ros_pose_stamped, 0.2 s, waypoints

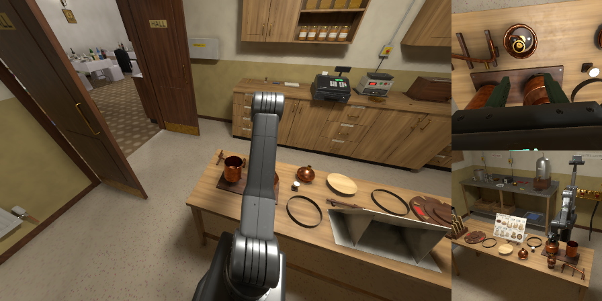R 734 38 256, -1 0 -100, 0 -100 0, 56. Base. Camera -86 28 841, 73 25 -64, 32 -95 0
pose: {position: {x: 0.7336, y: 0.0377, z: 0.2556}, orientation: {x: 1.000, y: 0.001, z: -0.005, w: 0.001}}
gripper: {position: 0.0562}
base: {forward: 0.0000, left: 0.0000, turn_left: 0.000}

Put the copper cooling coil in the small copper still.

pose: {position: {x: 0.7703, y: 0.0491, z: 0.2433}, orientation: {x: 1.000, y: 0.001, z: 0.000, w: 0.003}}
base: {forward: 0.0000, left: 0.0002, turn_left: 0.000}
